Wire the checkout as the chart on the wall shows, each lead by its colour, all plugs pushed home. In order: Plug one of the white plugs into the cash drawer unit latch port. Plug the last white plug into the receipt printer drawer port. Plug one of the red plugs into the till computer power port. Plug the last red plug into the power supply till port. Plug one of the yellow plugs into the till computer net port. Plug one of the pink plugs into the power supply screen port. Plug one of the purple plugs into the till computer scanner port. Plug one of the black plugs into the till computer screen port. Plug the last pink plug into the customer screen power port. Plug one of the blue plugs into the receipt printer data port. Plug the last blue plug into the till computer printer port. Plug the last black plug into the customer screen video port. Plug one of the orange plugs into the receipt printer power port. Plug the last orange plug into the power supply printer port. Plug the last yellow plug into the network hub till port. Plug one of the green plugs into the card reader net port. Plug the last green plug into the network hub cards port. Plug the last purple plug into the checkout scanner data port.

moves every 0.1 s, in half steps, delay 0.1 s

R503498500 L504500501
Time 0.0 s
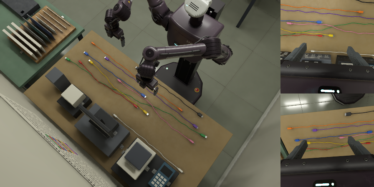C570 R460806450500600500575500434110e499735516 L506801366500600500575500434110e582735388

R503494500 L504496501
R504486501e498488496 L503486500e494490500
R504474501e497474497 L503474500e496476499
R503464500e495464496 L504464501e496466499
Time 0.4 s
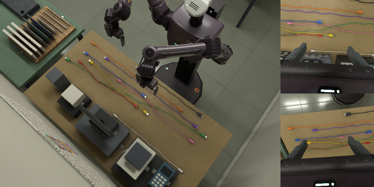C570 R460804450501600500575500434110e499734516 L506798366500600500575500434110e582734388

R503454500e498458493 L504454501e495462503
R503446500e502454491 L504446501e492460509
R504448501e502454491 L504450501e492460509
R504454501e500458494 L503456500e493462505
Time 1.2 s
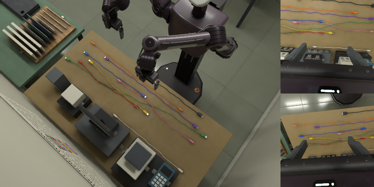C570 R460785449500600500575500434110e499715516 L506779366500600500575500434110e582716389

R504456501e498458496 L506458500e494462500
R504458501e497458495 L504458501e494462500
R504458501e497458495 L504458501e493462502
R503458500e497458495 L503458500e493462502
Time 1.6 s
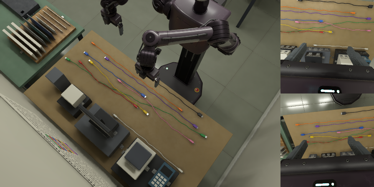C570 R460776450500600500575500434110e500706516 L506770366500600500575500434110e582707389

R503456500e497458495 L503458500e494462500
R503458500e497458495 L504458501e494462500
R504460501e495460496 L506462500e496462499
R504468501e491462498 L506468500e497464492
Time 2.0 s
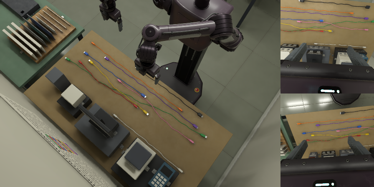C570 R460766450500600500575500434110e499697516 L506760366500600500575500434110e582697389

R504478498e491472498 L504480501e497474492
R503490500
L503498500
hold
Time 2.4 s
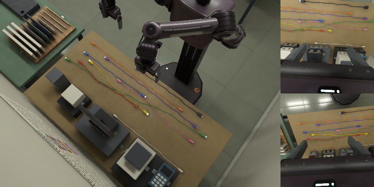C570 R460763450500600500575500434110e498691516 L506757366501600500575500434110e582691388

L504496501
hold
L508500499500504500460
L525514490503520497460
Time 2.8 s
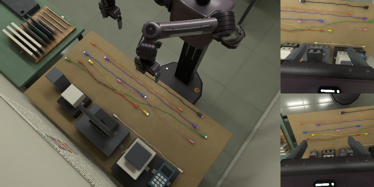C570 R460763450500600500575500434110e499691516 L506757366501600500575500434110e582691388

L544530477507538492460
L561544463509554489500
L574552455509568487460
L579556455508574485460e509504484
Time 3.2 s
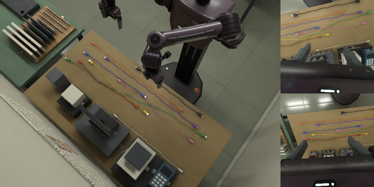C570 R460763450500600500575500434110e499691516 L516765360508600504549500413080e586691384

R504498501 L579556455505574483460e500508482
L578556454500572482460e499510480
L576556452500574482467e503510479
L577558448497574482500e510508477
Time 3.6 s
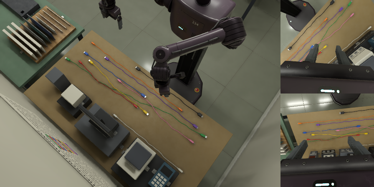C570 R460763449500600500575500434110e499691516 L533778349522598499494500400039e590691380

L576556447493574483500e519508472
L577556445490574484500e530512463
L574554445489574485500e540518455
L572554446488574487500e552522450
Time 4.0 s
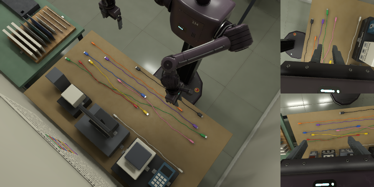C570 R460763449501600500575500434110e499691516 L549791337529594479440500420028e595693373

L569556446486574488500e564528445
L567556447484574491500e582542436
L565554448481574494500e598548440
L556546454484566497500e606560446
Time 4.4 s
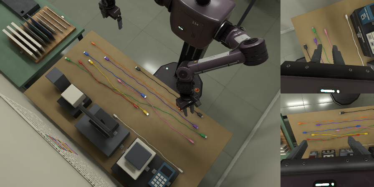C570 R460763449501600500575499434110e499691516 L564804325517588456406501465028e611700361

L549540463486556498500e617580451
L543538466486550501500e629600462
L536532471489544501500e628606482
L531526477490538502500e622612503
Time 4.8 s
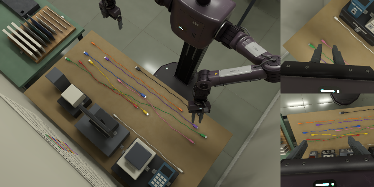C570 R460763449500600500575500434110e499691516 L575813317496583444400500507028e638717351

L528524480490536502500e624622526
L527524481490536502500e617628549
L526524483492534503500
L523520486493528502500e573618569
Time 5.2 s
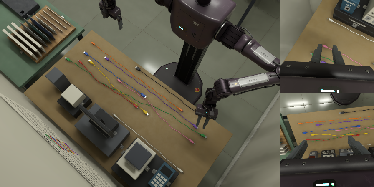C570 R460763449500600500575500434110e499691516 L581819312479579442406500534028e666744357

L516512490494516500500e537560543
hold
hold
hold
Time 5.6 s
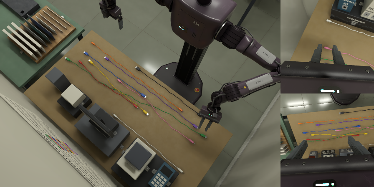C570 R461763449500600500575500434110e498691516 L583821310473577442410501543028e676760367

hold
hold
L505496504
L505496507
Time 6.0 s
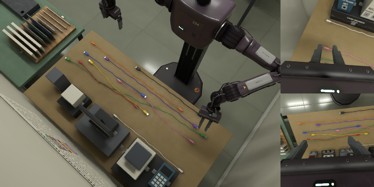C570 R460763449500600500575500434110e499691516 L583821310473577442410501543028e676760367

hold
hold
hold
B505504500
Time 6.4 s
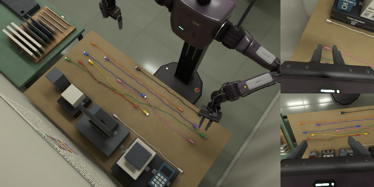C570 R460763449500600500575500434110e498691516 L583821310473577442410501543028e676761368

B515512501
B527522501
B535529502
B538532502
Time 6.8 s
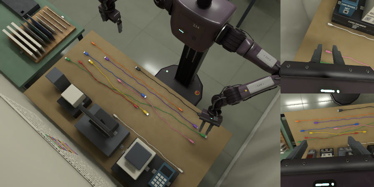C570 R460763440500600499575499434110e498691507 L583820302473576441410501543028e676760359

B535529502
B526522502
B514512501
hold
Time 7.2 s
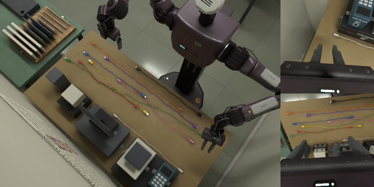C570 R460763416500600501576500435110e497691488 L584822279473577443409500543028e676761341

hold
hold
hold
hold
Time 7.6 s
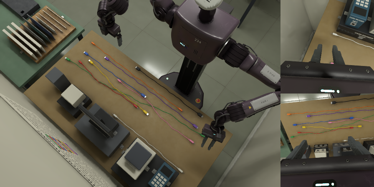C570 R460763422500600499576499435110e498692488 L584820284473576441410501543028e677761340

hold
hold
hold
hold
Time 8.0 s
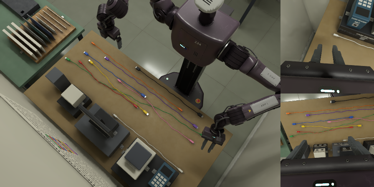C570 R460763418500600500576500435110e497691486 L584821281473577442410501543028e676761339

hold
E507496
E520488
E531483
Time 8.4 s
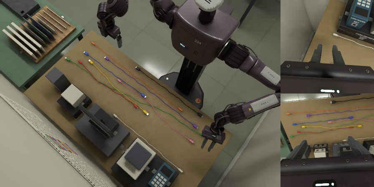C570 R460763420500600500576500435110e497691487 L584821282473577442410501543028e676761340

E527485
hold
hold
hold
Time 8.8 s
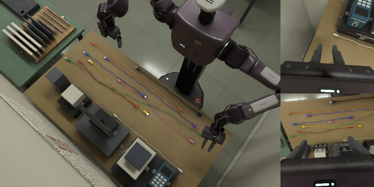C570 R460763419500600500576500435110e497691487 L584821282473577442410501543028e676761340

hold
hold
hold
L485520495500504500500
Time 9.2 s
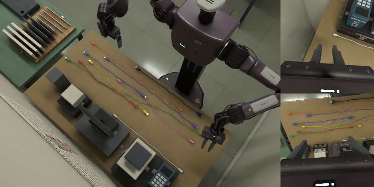C570 R460763419500600500576500435110e497691486 L584821282473577442410501543028e676761339

L465544488500510500500
L449562481500514500500e447436443
L436576479500516500500e427452431
L429582480500518500500e416482435
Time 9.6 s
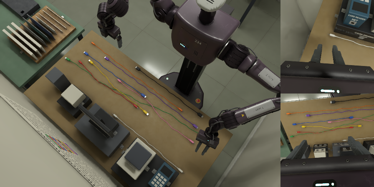C570 R460763419500600500576500435110e497691486 L576832278469577444413501549028e670751332

L428582478500520503500e418506446
L431582478500520503500e422528454
L436576482498518501500e427542465
L448558487498514501500e443544478
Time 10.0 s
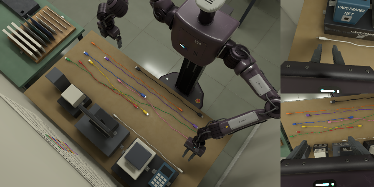C570 R460763419500600500576500435110e497691487 L560851272462577449421501561028e652752319

L466538492500510503500e463530488
L485518498e478512493
hold
L501500502500500500500
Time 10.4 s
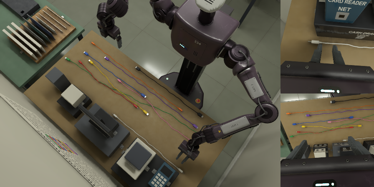C570 R460763419500600500576500435110e498691487 L554858270458577452425500566028e644758316

L501498502
L497502500
L481518482
L467538465
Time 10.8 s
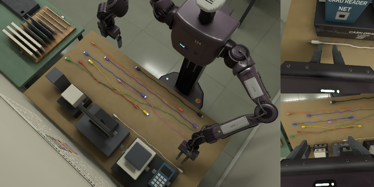C570 R460763420500600500576500435110e498691487 L553859269458577452425500566028e643758315

L466552461
L472554468
L484532485
hold
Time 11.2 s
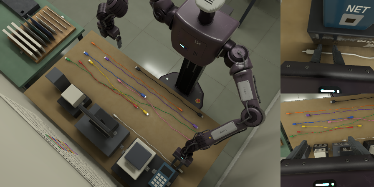C570 R459763419500600500576500435110e498691487 L546870261458577452425500566028e630764313

hold
hold
hold
hold
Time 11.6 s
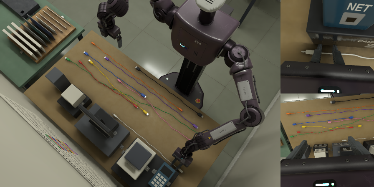C570 R460763420500600500576500435110e498692487 L546870261458577452425500566028e629765313

L500502500
L500502497
hold
hold
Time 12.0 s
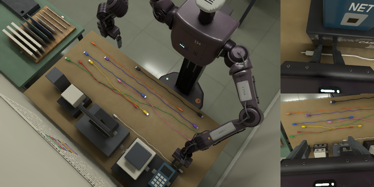C570 R460763419500600500576500435110e498691487 L546871260458577452424500566028e629765313

hold
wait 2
L501500502
L500502503
L500504503
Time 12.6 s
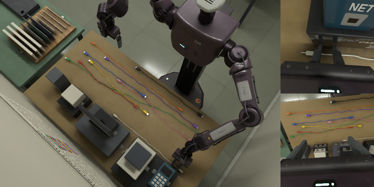C570 R460763419500600500576500435110e498691487 L546871261458577452424500566028e629765313

L501504502
L501504502
L501504502
L501504502
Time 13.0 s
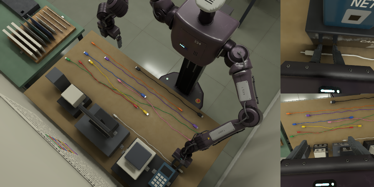C570 R460763419500600500576500435110e498691487 L546872261458577452425500566028e628766313

L501502502
L500502503
L500504503
L501504502
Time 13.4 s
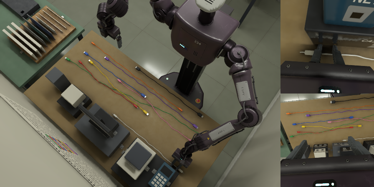C570 R460763419500600500576500435110e498691487 L546873261458577452425500566028e627767313

L501504502
L501504502
L501506502
L501508502
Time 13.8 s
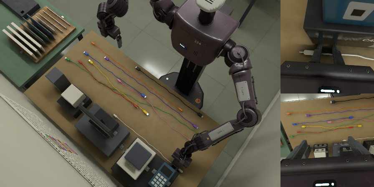C570 R460763420500600500576500435110e498691487 L545874261458576451424500566028e627767313

L501500502
hold
hold
hold
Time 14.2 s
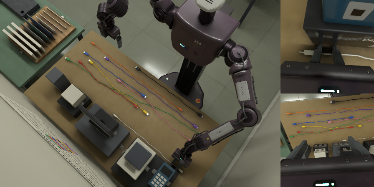C570 R460763419500600500576500435110e498691487 L545874261458577452425500566027e627767313

hold
hold
L509500508
L519498518
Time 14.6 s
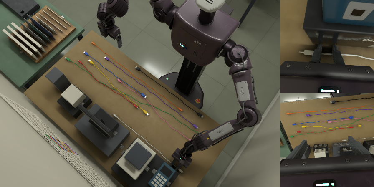C570 R460763420500600500576500435110e498691487 L545874261458577452425500566028e627767313

L527498527
L529500533
L532500536
L532500536
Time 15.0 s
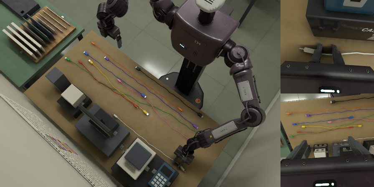C570 R460763420500600500576500435110e498691487 L550874266458577451425500566027e632766314

L529498533
L528500532
L522500526
L516496518500500500497e519506507
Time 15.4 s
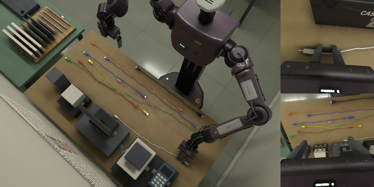C570 R460763419500600500576500435110e498691487 L556874273458577452424500566028e639765315

L511484512
L509468508
L512454514
L521450527
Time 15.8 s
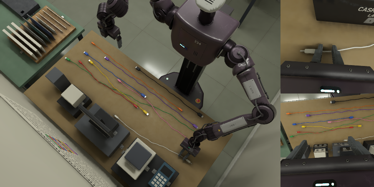C570 R460763419500600500576500435110e498692487 L559871276458577452424500566025e645764317

L528452534
L530458535
L524470527
L513478518
